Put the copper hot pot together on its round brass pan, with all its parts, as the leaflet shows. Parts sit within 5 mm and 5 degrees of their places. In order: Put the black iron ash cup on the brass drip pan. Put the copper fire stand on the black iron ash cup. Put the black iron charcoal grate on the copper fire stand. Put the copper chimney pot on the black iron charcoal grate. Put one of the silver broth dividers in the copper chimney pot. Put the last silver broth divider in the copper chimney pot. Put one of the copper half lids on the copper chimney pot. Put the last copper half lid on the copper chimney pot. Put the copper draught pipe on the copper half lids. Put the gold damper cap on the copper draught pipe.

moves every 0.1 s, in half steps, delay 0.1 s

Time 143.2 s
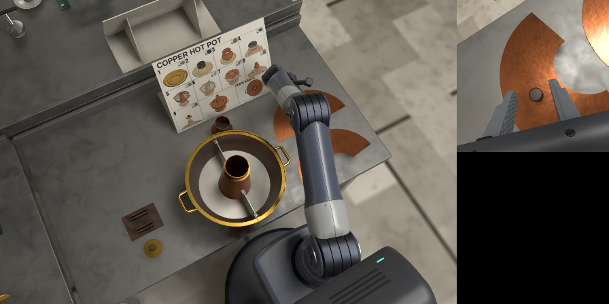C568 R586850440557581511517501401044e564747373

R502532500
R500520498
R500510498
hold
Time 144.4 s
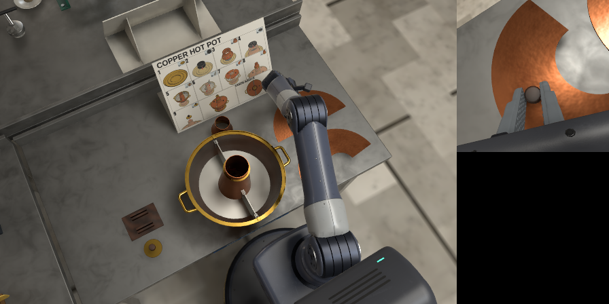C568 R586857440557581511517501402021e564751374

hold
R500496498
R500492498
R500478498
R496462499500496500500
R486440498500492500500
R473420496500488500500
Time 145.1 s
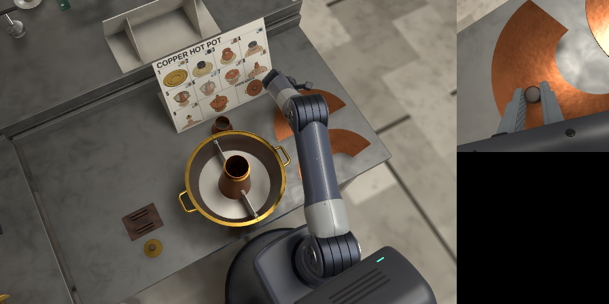C568 R585851440557581512519501402021e563744372

R464406494500482500500
R458402491500478500500
R453398488500476498500
R451400484500476498500
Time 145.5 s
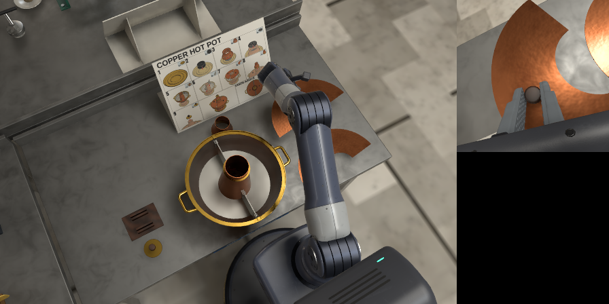C568 R577831439554582521533501406021e560727363

R450404478500476500500
R447408473500476500500
R445414463500476500500
R444420455500476500500
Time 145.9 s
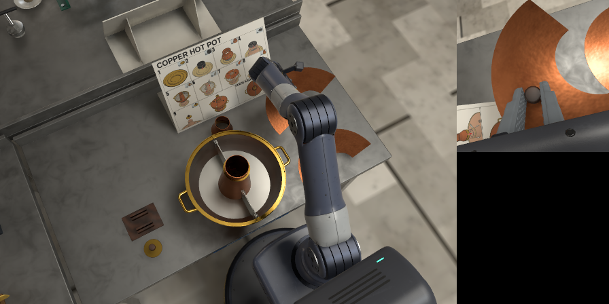C568 R565811434549581531551502414021e558712349

R440426447500478500500
R437430442500480498500
R437436438500480498500
R436438436498480500500
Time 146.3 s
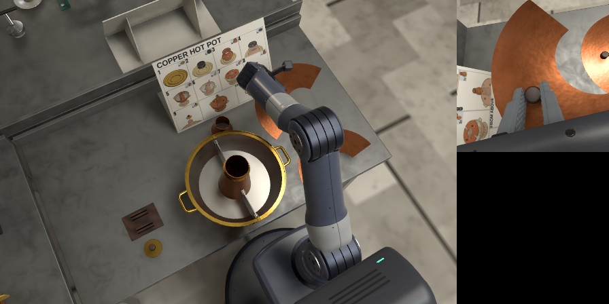C568 R551795422544581539565501424021e556700334

R436442434498480500500
R436446432500480500500
R435454430500480500500
R432460424498480500500
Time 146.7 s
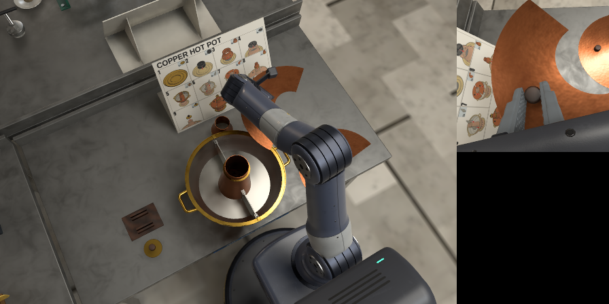C568 R539785409538581544575501434021e556695323

R430470421498480500500
R428480421500480500500
R427492419500480500500
R429500419500480500500
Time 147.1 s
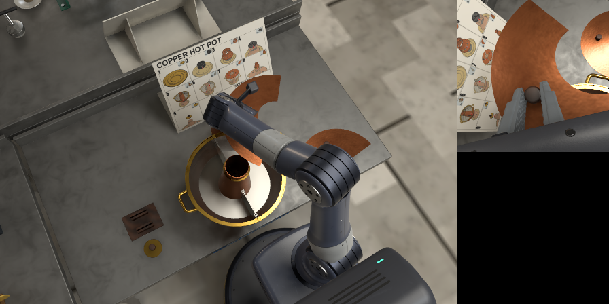C568 R521778390530581550585501448021e557690309

R429504417500480500500
R429508415500478500500
R429510415500478500500
R431512416500478500500
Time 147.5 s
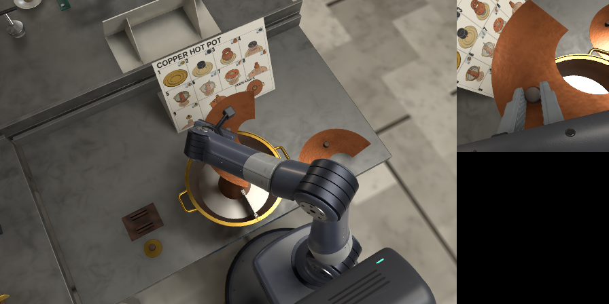C568 R505779372521581554593501462021e554689302

R431518416500478500500
R433524418498476500500
R440534423498474500500
R450542431500474502500
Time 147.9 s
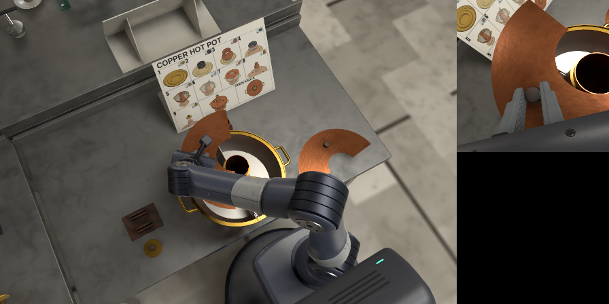C568 R490784354511581557598501480021e549690297

R466552445500476502500
R485558458500476502500
R506562473500478502500
R526558484498482500500
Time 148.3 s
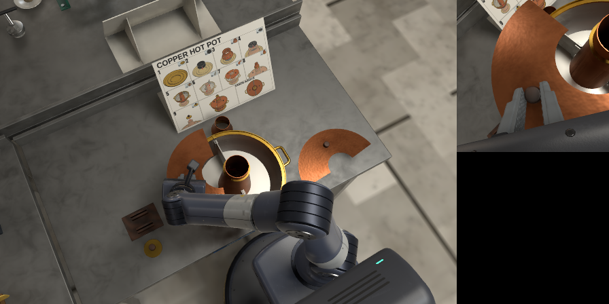C568 R483796343499581559600503498021e544692295

R544552497498484500500
R554544507500486498500
R550530510500490498500
R538518510500494498500
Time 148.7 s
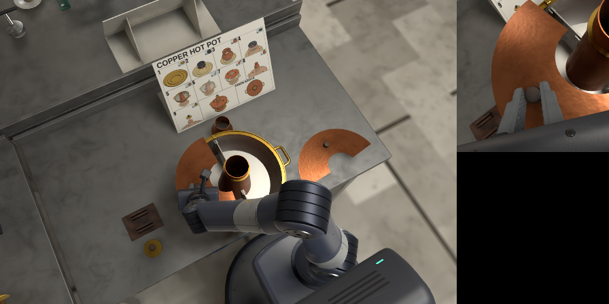C568 R492807343492581558599502510021e545692297

R526508508
R513502504
R506498501502500500500
hold
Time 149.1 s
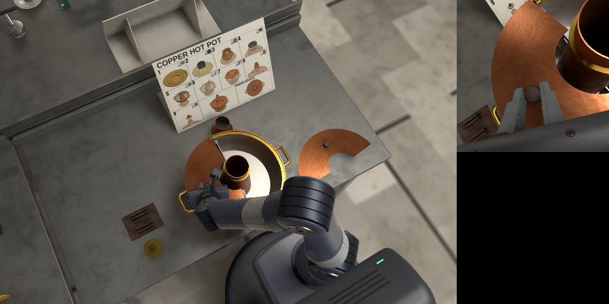C568 R497809344492581558599502512021e546691297

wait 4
R502498502
hold
R502498502
hold
hold
hold
R504500501
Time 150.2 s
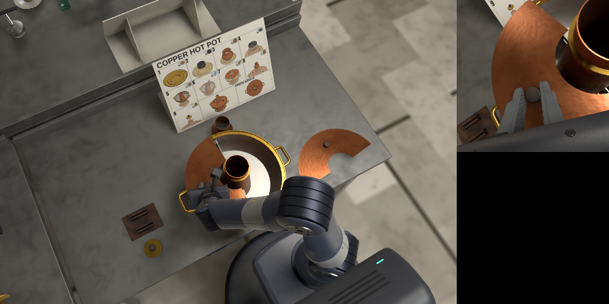C568 R497810344492581558599502512021e546691298

R507502503502500500500
R507504503
R504506501
R504506501
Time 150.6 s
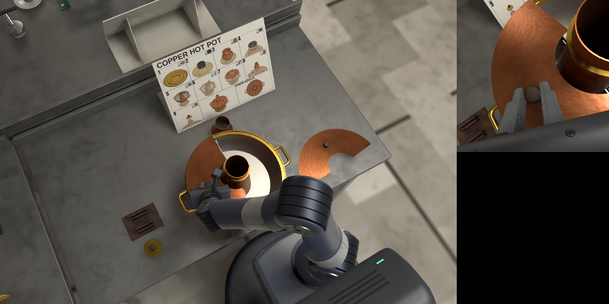C568 R497811345492581559599502512021e545692298

R504508501
R504508499
R504506499
R502506500
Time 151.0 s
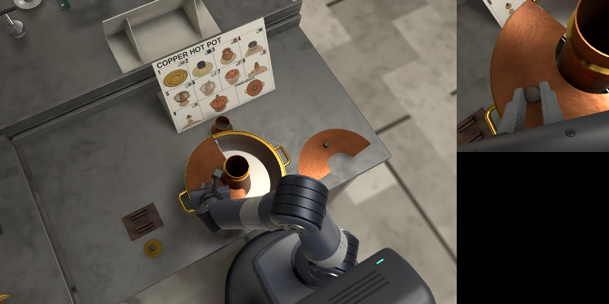C568 R498813345492581559599501512021e543693299

R502504500
R502500500
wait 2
R502500502500500500517
hold
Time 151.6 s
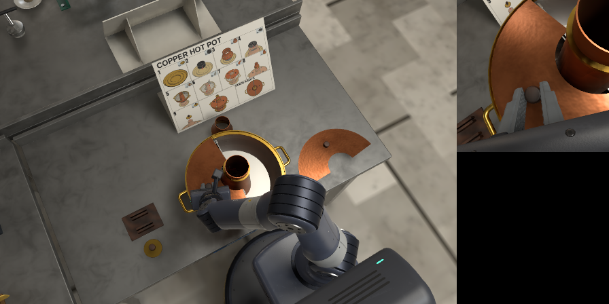C568 R498814345492581558599501512021e542693299

hold
hold
hold
hold
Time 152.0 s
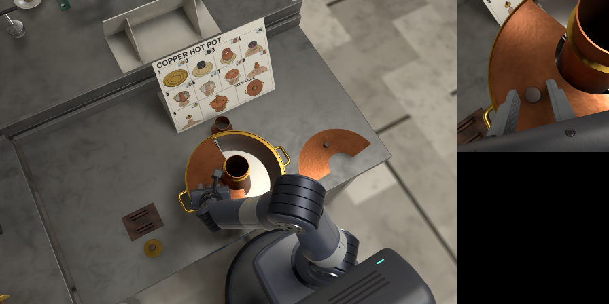C568 R498814345492581559599501512038e542693299

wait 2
R502496500
R502492500
R502480500
R502468500
R496456499502502502500
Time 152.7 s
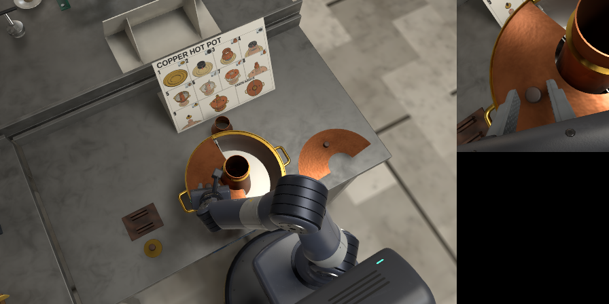C568 R498811345492581559599501512038e546692298

R489446498503506504500
R486436498503510506500
R489430504503516506500
R502428514503520504500
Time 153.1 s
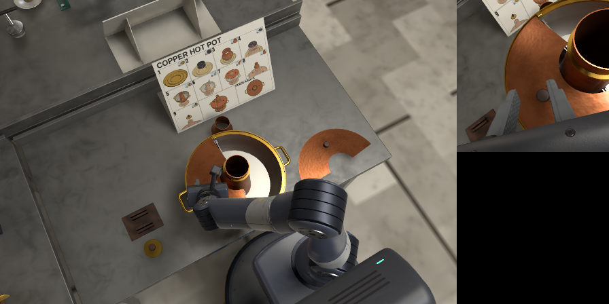C568 R496801345492580560600504508038e552689295

R522434525500522502500
R542446535500526500500
R560458545500530498503
R576474552500532498500
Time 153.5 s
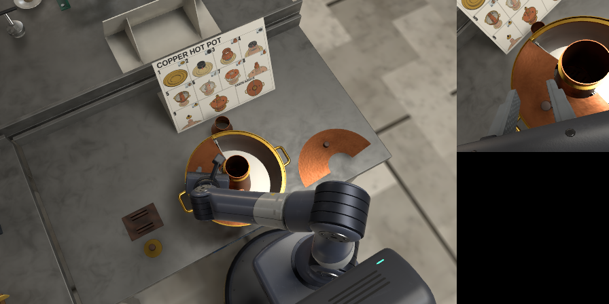C568 R501785351503579561599505488038e563686294

R587488558500534498500
R595502561498536498500
R597514561498534498500
R597528557500534498500
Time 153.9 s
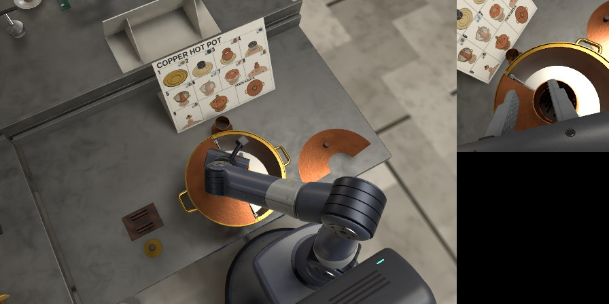C568 R520784363519580556593504463041e567686296

R594540551498534500500
R593550547498534500500
R594558543498534498503
R590562540496534499500
